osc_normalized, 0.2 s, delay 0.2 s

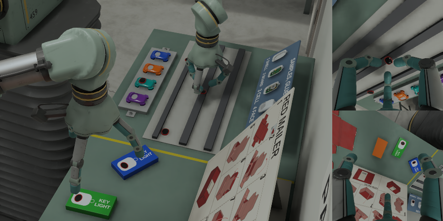R 464 -411 220, 0 0 -100, 0 100 0, 142, tips 0 -82 147, 71 41 147, -71 41 147. L 521 108 20, -1 0 -100, -3 -100 0, 30, tips 0 23 133, 20 -11 133, -20 -11 133. Camera 821 -1009 946, -26 70 -66, 93 36 2

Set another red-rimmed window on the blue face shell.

[0.000, 0.000, 0.000, 0.000, 0.000, 0.000, -1.00, 0.000, 0.000, 0.000, 0.000, 0.000, 0.000, 0.000, 0.000, 0.000, 0.002, 0.000, -0.026, 0.001, 0.002, -0.027, 0.57, 0.000, 0.000, 0.000, 0.000, 0.000, 0.000, 0.000, 0.000, 0.000]
